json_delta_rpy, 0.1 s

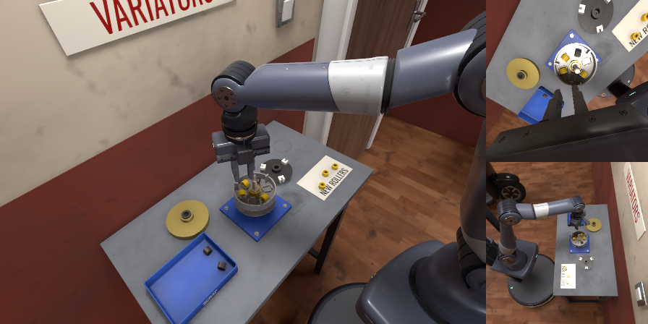R 466 277 187, 0 1 -100, -31 -95 -1, 22. Camera 108 459 631, 63 -32 -71, -51 -86 -6

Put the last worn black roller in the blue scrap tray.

{"arm": {"position": {"x": 11.7, "y": -19.6, "z": -0.4}, "rotation": {"roll": 0.1, "pitch": 0.0, "yaw": -7.6}}}
